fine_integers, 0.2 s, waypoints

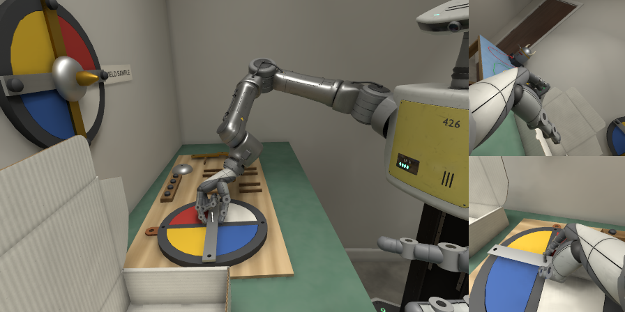R 641 -174 42, 15 54 -83, 96 -30 -2, 14, tips 15 29 134, 16 71 135, 7 48 68, -11 47 60. L 537 297 250, 81 -59 2, -58 -81 -9, 104, tips 9 10 133, 25 -112 135, 6 -113 135, -11 -113 131. Base. Camera 747 447 452, -26 -90 -34, -96 29 -4
64088,-17359,4221,-21758,-15946,-6538,1412,1511,2934,13372,1610,7104,13494,741,4827,6783,-1061,4682,6017,53713,29708,24989,18373,-6906,19389,10370,877,987,13310,2492,-11247,13484,647,-11255,13531,-1140,-11324,13129,0,0,0

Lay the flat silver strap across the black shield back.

64089,-17373,4061,-21864,-15862,-6564,1158,1461,2985,13372,1574,7010,13499,741,4829,6775,-1060,4689,6019,53759,29628,24955,18371,-6908,19393,10370,877,986,13311,2492,-11249,13484,647,-11251,13532,-1140,-11323,13129,3,-9,-4
